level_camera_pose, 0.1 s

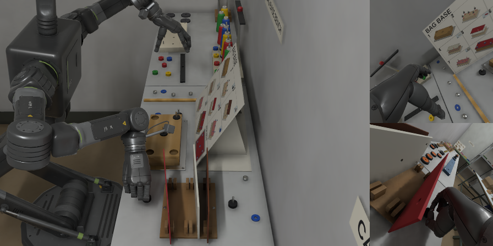R -131 844 814, 1 100 -8, 14 -8 -99, 0, tips 18 36 105, 19 52 107, 6 44 70, -10 40 62, -21 39 56. L -63 667 1409, 0 100 0, -100 0 3, 96, tips 15 12 123, 21 -106 124, 4 -106 125, -13 -107 122, -28 -104 102. Base. Camera 862, -1 58 81, 100 2 0
R467711454501600492514492401000t500500500i500500500m500500500r500500500l500500500 L484667602500600500400500503096t500500500i500500500m500500500r500500500l500500500 B500500500

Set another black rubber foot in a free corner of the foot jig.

R466707454t501505498i501495497m500500498r500500498l501501498
